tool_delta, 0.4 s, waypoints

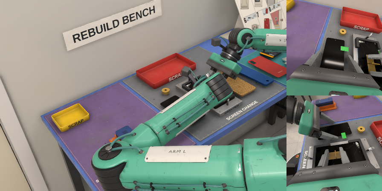R 158 680 950, -60 68 -42, -58 -1 82, 35. L 61 698 890, -43 70 57, 80 1 59, 89. Base. Camera 719, -6 58 81, 99 11 0

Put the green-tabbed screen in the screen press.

R495499504500499500500 L500500500 B500500500
